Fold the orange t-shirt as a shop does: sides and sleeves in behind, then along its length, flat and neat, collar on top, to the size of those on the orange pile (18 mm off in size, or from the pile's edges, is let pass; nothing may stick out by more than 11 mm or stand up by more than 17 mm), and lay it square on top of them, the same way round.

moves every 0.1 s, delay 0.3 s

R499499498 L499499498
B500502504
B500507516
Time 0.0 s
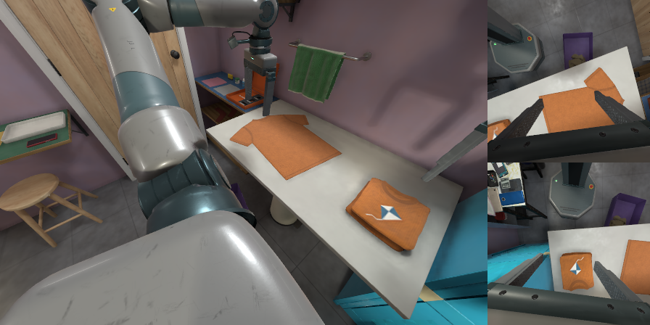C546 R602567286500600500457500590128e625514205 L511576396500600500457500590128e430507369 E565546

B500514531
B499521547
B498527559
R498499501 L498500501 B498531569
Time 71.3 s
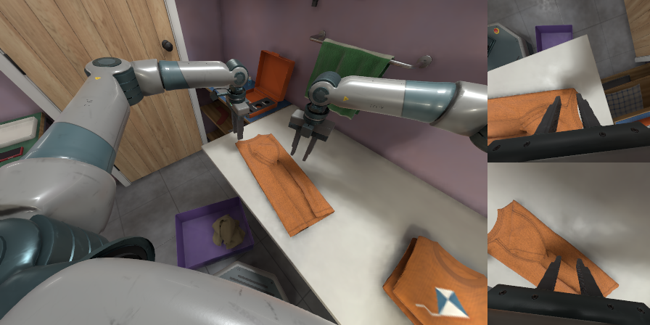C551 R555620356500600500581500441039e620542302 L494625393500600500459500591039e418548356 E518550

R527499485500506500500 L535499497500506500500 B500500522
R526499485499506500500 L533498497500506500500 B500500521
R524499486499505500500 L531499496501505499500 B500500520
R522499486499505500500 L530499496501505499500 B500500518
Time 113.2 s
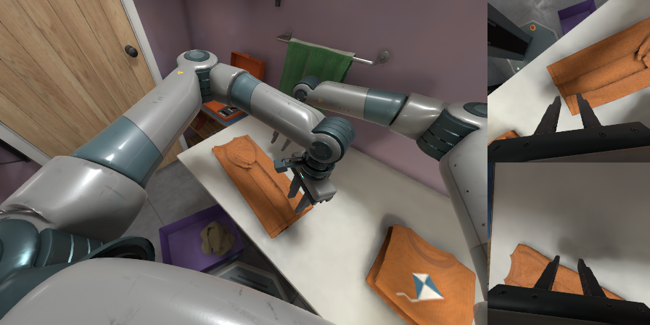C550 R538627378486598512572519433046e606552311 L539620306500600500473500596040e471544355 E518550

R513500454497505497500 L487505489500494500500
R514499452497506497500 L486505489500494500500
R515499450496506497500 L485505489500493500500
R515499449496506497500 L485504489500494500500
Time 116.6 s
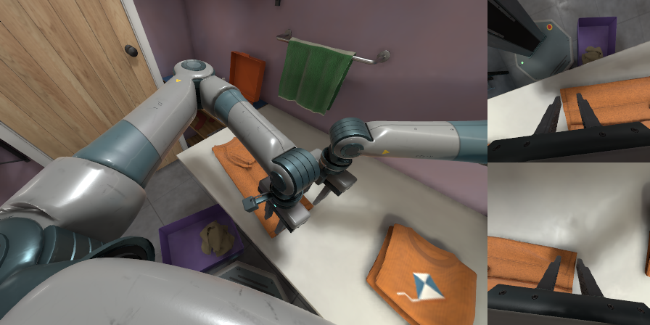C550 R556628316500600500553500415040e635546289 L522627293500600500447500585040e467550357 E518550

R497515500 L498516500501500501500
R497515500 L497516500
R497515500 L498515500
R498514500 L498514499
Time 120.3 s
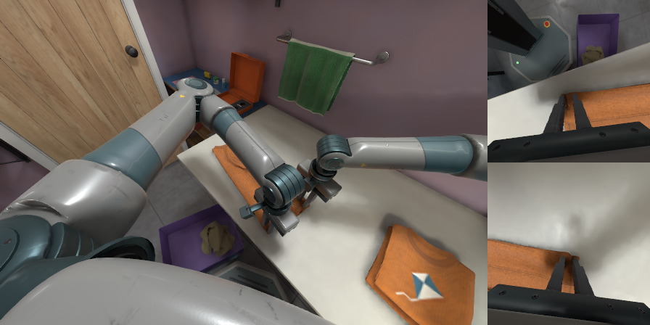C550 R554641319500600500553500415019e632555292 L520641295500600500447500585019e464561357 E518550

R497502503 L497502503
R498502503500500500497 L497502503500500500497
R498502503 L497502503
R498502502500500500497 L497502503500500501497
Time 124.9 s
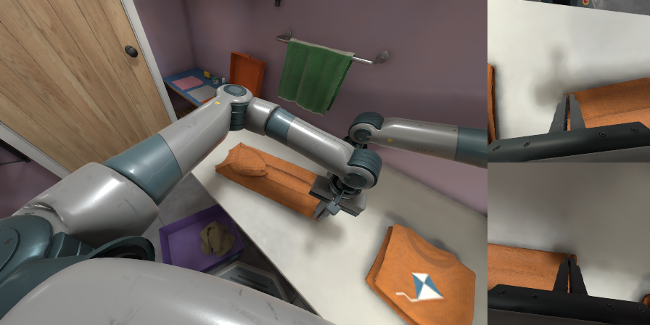C550 R584639340500600500585500448004e642551281 L564639304500600500415500553006e492561347 E518550

R513498507500495500500 L520499504500495499500
R513499507501495499500 L519499504500495499500
R512499506501495499500 L518499504500496499500
R512499506501495499500 L517499503500496500500
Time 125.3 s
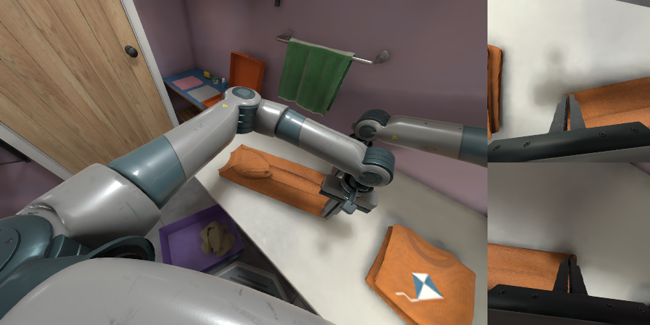C550 R589639343500600500589500453004e643551280 L571639306499600500412499547006e497561344 E518550

R511499506500496500500 L516499503500496500500
R510499505500497500500 L514499502500496500500
R509499504500497500500 L513499502501496499500
R508499504500497500500 L512499503
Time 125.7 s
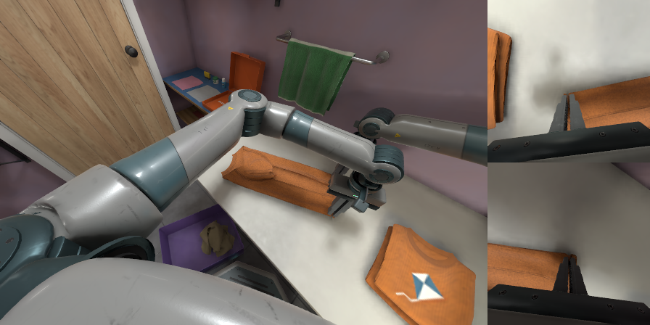C550 R593639345500600501591500458004e643551279 L577639307500600500409500542006e501562342 E518550

R507499504500497500500 L511499502501497499500
R506499503 L509499502
R505499502500498499500 L507499501500498500500
L504499501
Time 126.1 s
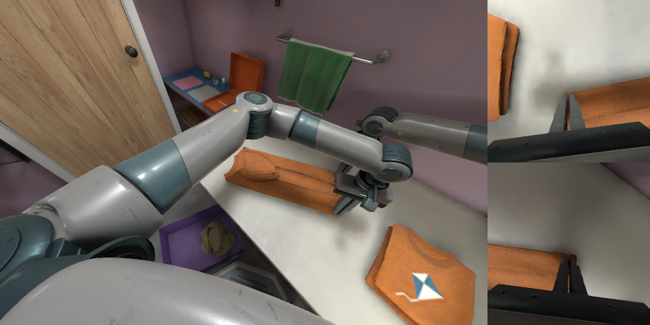C550 R596639347500600500592500461004e644552278 L582639308500600500408500539006e504562340 E518550

L502499500
hold
hold
hold
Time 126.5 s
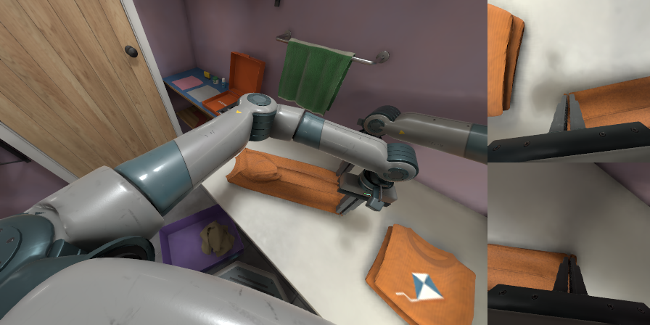C550 R598639348500600500593500463004e644552278 L585639309500600500407499537006e506562338 E518550

R499492500 L498493500500499499500
R498486500 L498486500499499498500
R497479500 L496480500
R496477500 L495477500e495486505
R495475500 L494475501500500499500
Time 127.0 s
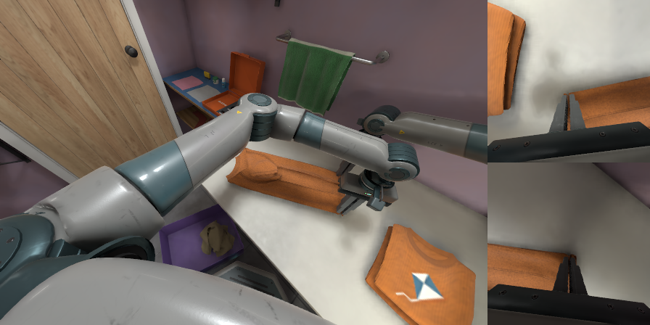C550 R599638348500600500593500464004e644552278 L585638309500600500407500537006e506562338 E518550

R494474501499500499500 L493473502500500499500
R492472502 L491472502499500498500
R489471503e492482509 L489471502
R487469503500499499500e491482510 L487470504
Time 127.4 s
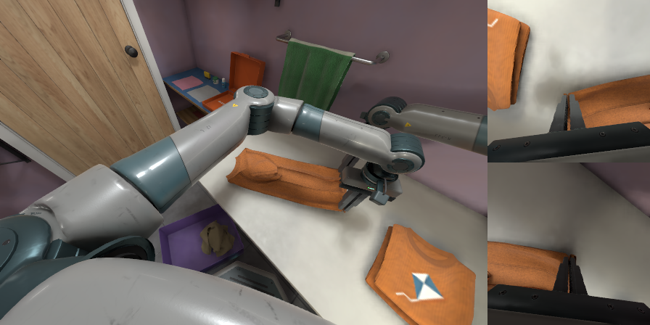C550 R598631348500600500593500463004e644549278 L584632309502600500407502536006e504558340 E518550

R485468504500499499500 L485469504499500499500
R483468504 L483469504499500498500
R482468505499500498500 L480468506
R479468506 L478468506499499498500
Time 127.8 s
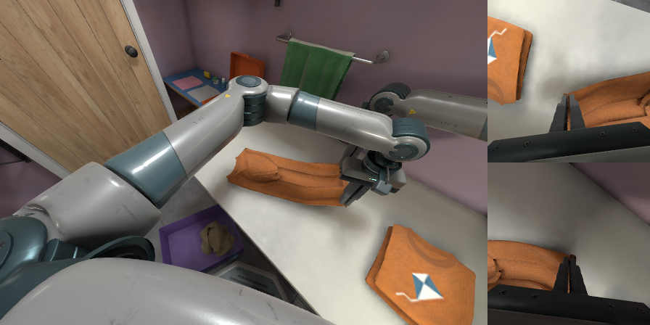C550 R595623349501600500593499464004e642543280 L581623310503600499407503536006e501553343 E518550

R476468507 L475468508
R473469508 L473469508499499498500
R470469509500499499500 L470470509
R467471510500499498500 L467471510499500498500
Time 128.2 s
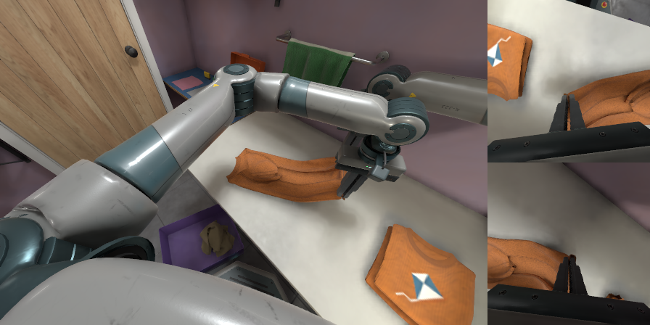C550 R589613351503600499593497464004e639538283 L575613312505600498407506536006e494548346 E518550

R465473511 L464473512499500498500
R462475513499500498500 L462476512499500498500e459488514
R460478513 L459479513499500498500
R457482514499500498500 L458482514499500498500
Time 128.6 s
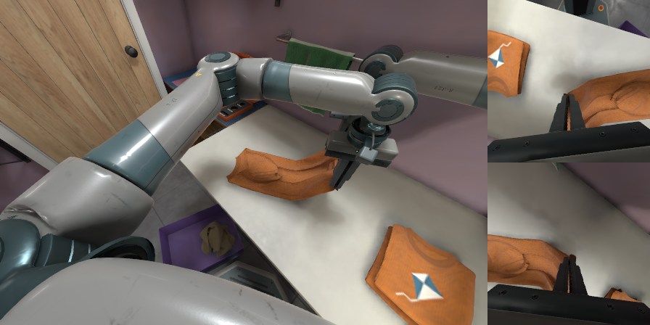C550 R580604354504600499593496464004e633533289 L566604315508600497407508536006e485543350 E518550

R456485514e461487527 L456485514499500498500
R454488515500499498500e460489526 L454489515
R454491515500499498500 L453492515499499498500
R453496515500499498500 L453496515499499497500
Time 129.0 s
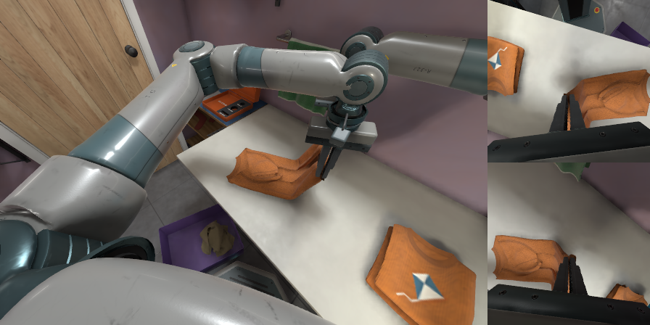C550 R568597358506600498593494464004e623528296 L554597320510599496407511536006e472540355 E518550

R454500515499500497500 L454500515498499496500
R454504515499500497500 L455505515498500495500
R455508515499500497500 L455508514498500495500
R457512514499500497500 L457512514498500495500
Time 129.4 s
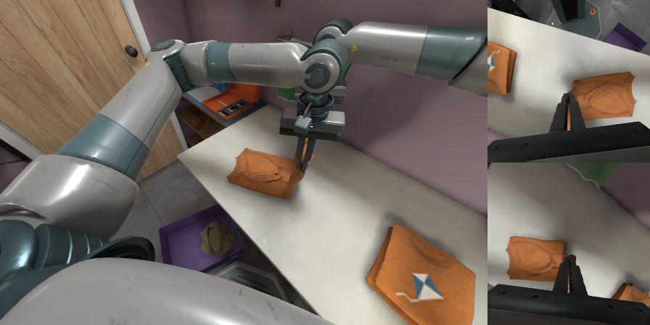C550 R554595363508600497593491465004e611525304 L540595325513599496407514535006e456540358 E518550

R459515513500499496500 L459515512498500496500
R462517512500499496500 L462517512498500496500
R464519511500499496500 L464520511498500496500
R467521510499500497500 L466522511498499495500
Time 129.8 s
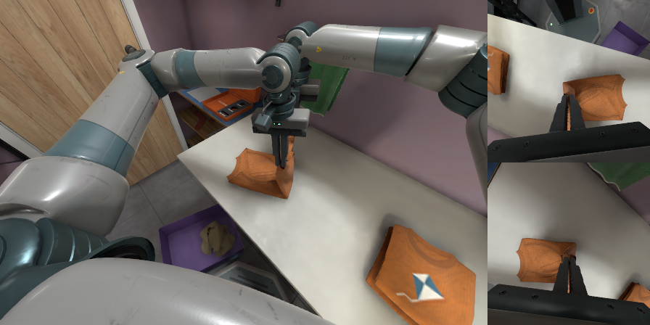C551 R541598368512599495593487465004e597526312 L526598329519598493408520535006e437545359 E518550

R469524510499500497500 L469524509498500495500
R472525509499500497500 L472525509498500495500
R475526508 L475526507499500496500
R478527506500500497500 L478527507499499496500
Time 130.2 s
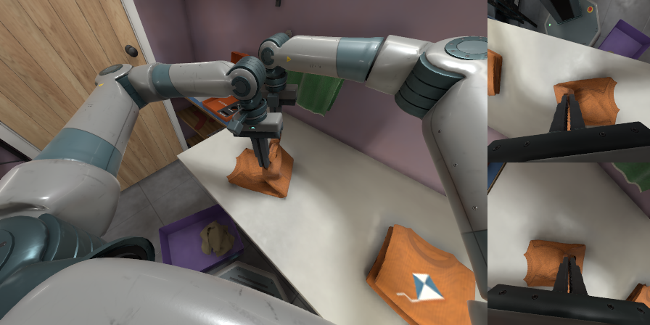C551 R529604372516599494592483466004e583530317 L515605333524597491409525534006e420552356 E518550

R481527505500500497500 L481527505499499496500
R483527505500499497500 L483527505499500496500
R485526504499499497500 L485527504499500496500
R488526504 L487526503499500496500e476516486
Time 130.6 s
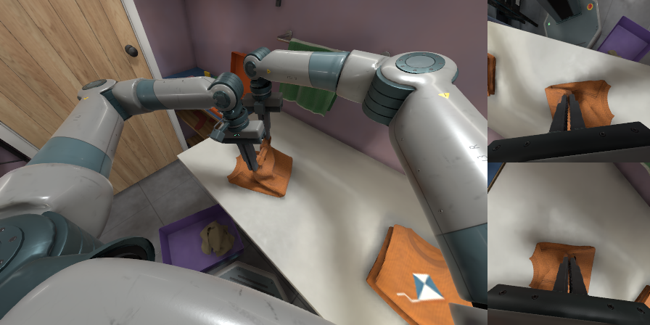C551 R521612375519598493592480466004e571535320 L507613336529595490411530533006e406559352 E518550

R490526502499500498500 L490526502499500496500e479514487
R492525502500500498500 L492524502499500496500
R494523501500500498500 L494524501499500497500
R495522501500499498500 L495522501499499497500
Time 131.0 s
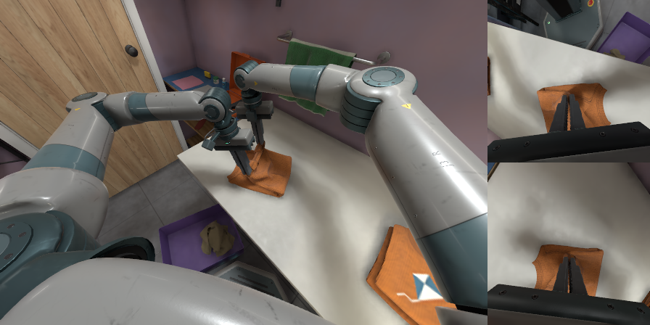C551 R517621376522597492591477466004e562542322 L503622338533594488412535533006e397566347 E518550

R496521500500500498500 L496522500499499497500
R497520499500500498500 L498520499
R498517499500500498500 L499518499499500498500
R500511499 L500512499
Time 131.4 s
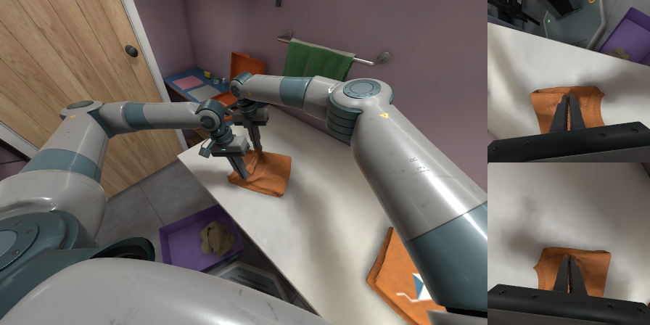C551 R515629377524597491591475467004e557547322 L500630339536592487413538532006e392570344 E518550

R501506499
L500501499500500499500
hold
hold
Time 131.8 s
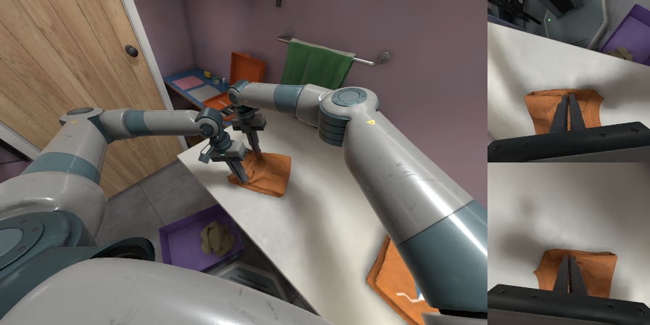C551 R514634378526596491590473467004e554551322 L500635339538591486414541531006e390574342 E518550

hold
hold
R501499498
R502499498 L502500499
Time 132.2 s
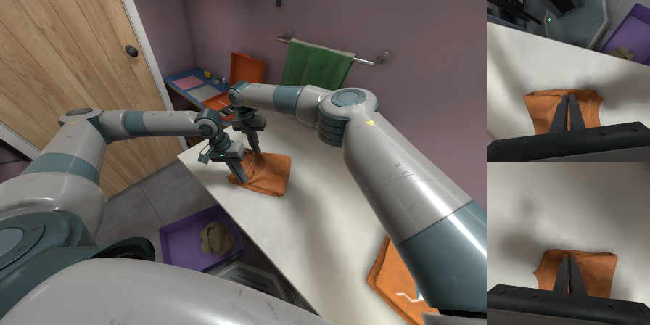C551 R514635378526596491590473467004e553552322 L500636339539591486415541531006e389574341 E518550

hold
hold
R502499498
L501499498
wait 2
R502493498 L502494498500500501500
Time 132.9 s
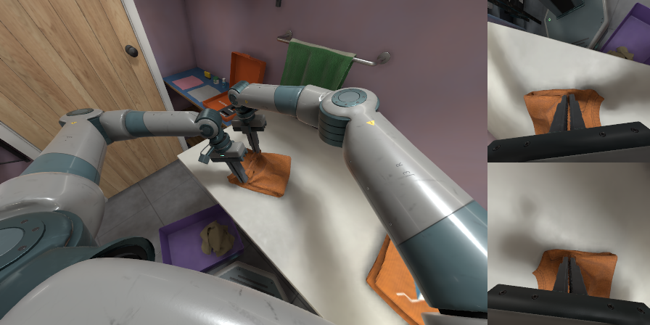C551 R514635377526596491590473467004e554552322 L500636339539591486415541531006e389574341 E518550

R504488496500499501500 L504488497500500502500
R506482496 L506482496501500503500
R508478495500499502500 L508477495501500503500
R510474495500500502500 L510474495501500504500
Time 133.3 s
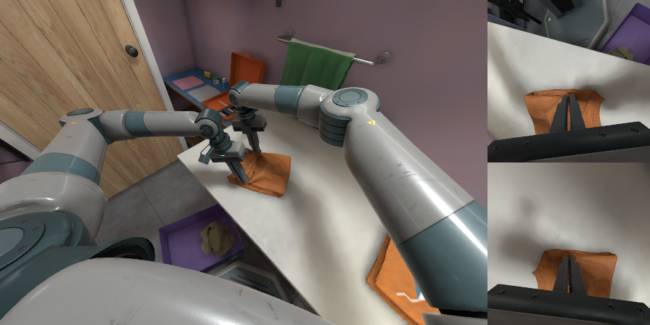C551 R514635377526596491590473467004e554551322 L500636338539591486414541531006e390574342 E518550

R511471494500500503500 L511471494501500504500
R514469494501500503500 L513468494502500505500
R516467493501500504500 L516466493502500505500
R520466492501500504500 L519465492502500506500
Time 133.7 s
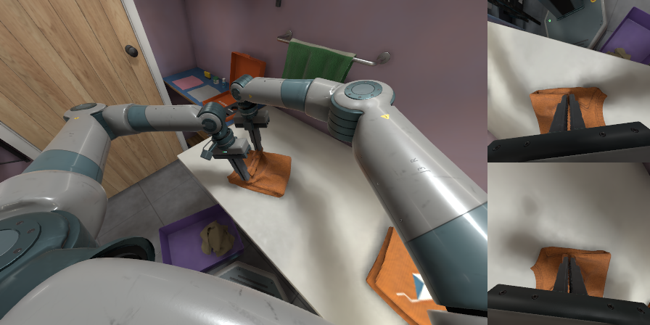C551 R516629376524597492591474467004e559547322 L502630337536592487413538532006e394571344 E518550

R523465491501500504500 L522465491502500506500
R526466489501500505500 L526466489502500507500e546470520
R528468488502500505500e541480490 L528467488503500507500e551470518
R530471487502500505500 L531470487503500507500
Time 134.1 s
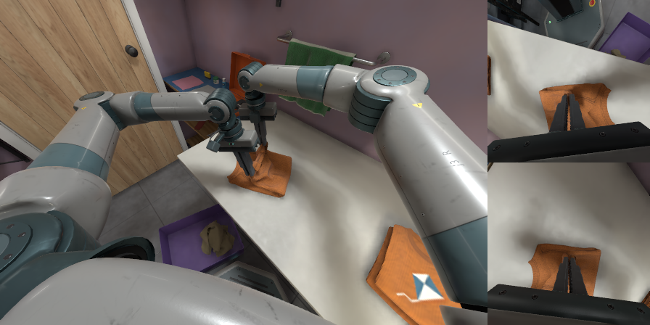C551 R521619375521598493592478467004e568540321 L506620336531594489411533532006e402565350 E518550

R532473487501500504500 L533472487503500507500
R533477486501500504500 L533477487502500506500
R533481487 L533480486502500506500
R533483488501500503500 L532483487
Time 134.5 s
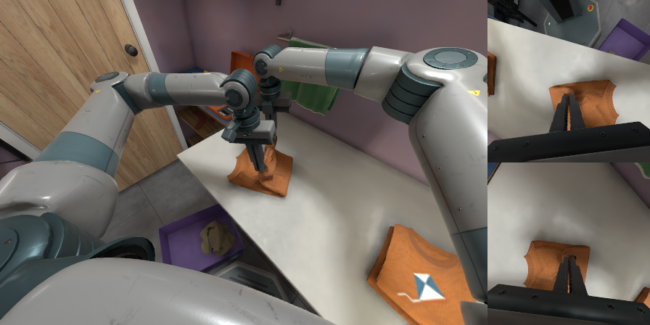C551 R529608372516599495593484467004e581533318 L514609333524597491409525533006e417555356 E518550

R531486488 L532486487502500504500
R529489488500500502500 L529489488
R525491489500500502500 L526491489501500502500
R522492491 L522492491501500502500
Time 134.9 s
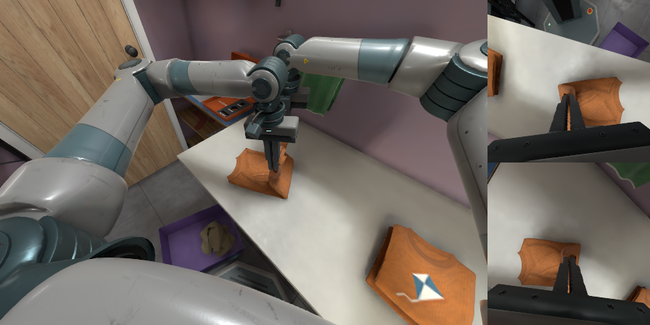C551 R539603368512599496593487466004e594529314 L525603329517598494408518534006e433549359 E518550

R517494493 L517494492
R509497496 L509497496
R499501499 L500501499
R491503502 L491504503500500499500
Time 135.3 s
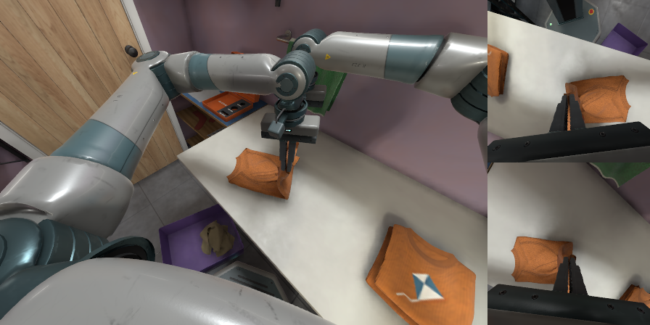C550 R547600365510599496594490466004e603527309 L533600326514599495407515534006e445545359 E518550

R485506504500500499500 L486506504
R482507505 L482507505499500498500
R481509506500500499500 L481508505499500498500
R480510506500500499500 L479510506499500498500
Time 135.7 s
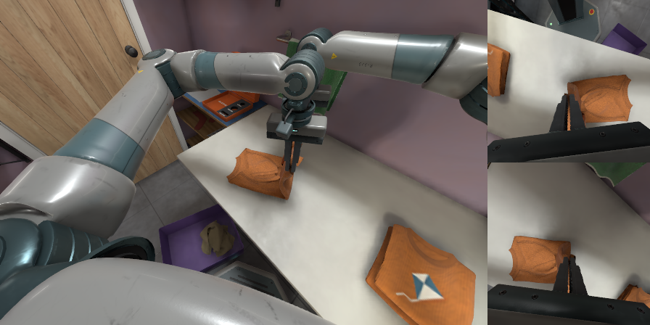C550 R548600365509599496594490466004e604528309 L535600326514599495407514534006e447545359 E518550

R478512507500500498500 L478511507499500498500
R476513507500500498500 L476513508499500497500
R475514508500500497500 L475514508499500497500
R474516508499499497500 L474517508499500496500
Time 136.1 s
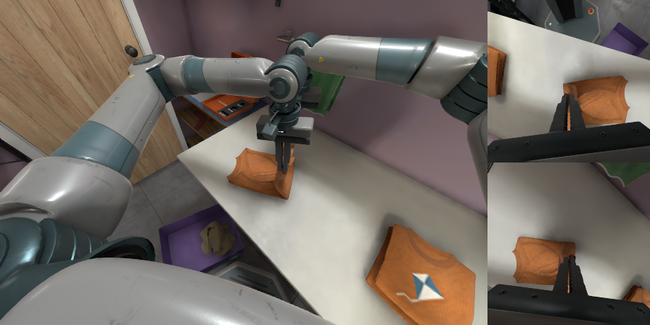C550 R543602366510599496593489466004e599529312 L529602327516599494407517534006e440548359 E518550

R475518508499499497500 L474518508498500496500
R475520508499500497500 L475520508498500495500
R476522507499500496500 L476521508498500495500
R477523507499500496500 L477523507498500494500
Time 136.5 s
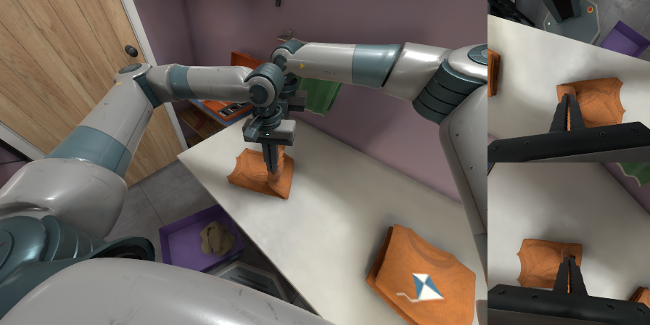C551 R536607369513599495593486466004e590532316 L522607330519598493408520534006e429553358 E518550

R479524506499500496500 L479524506498500494500e458520486
R481525506499500496500 L481525506498499494500
R484525505500500496500 L483526505498499494500
R487525504500500496500 L486526504498500495500
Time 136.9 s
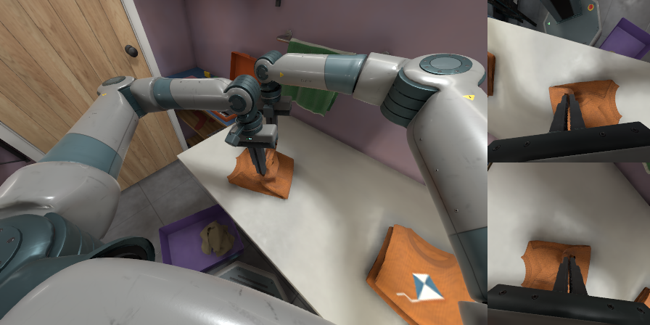C551 R528614372517598493592482467004e579536319 L514614333525596491410526533006e415560355 E518550

R489525503500499497500 L488525503498500495500
R490524502499499497500 L491524503499500496500
R492523502 L492523502499500496500
R493521501499500498500 L493521501499500497500
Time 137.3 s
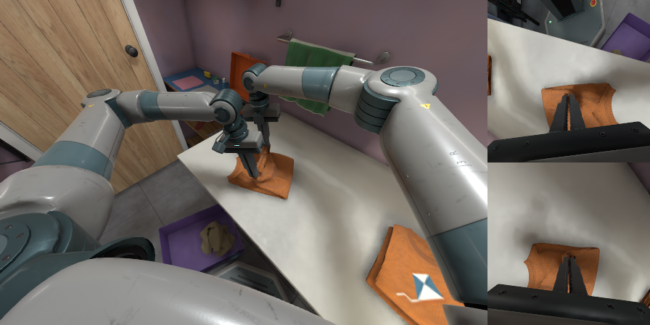C551 R522622374521597492591477467004e569542321 L508622335531594488411533532006e404566350 E518550

R494518501500500498500 L494519501499500497500
R495516500 L495516500499500497500
R497513500 L496513501
R498509500500500499500 L498509500
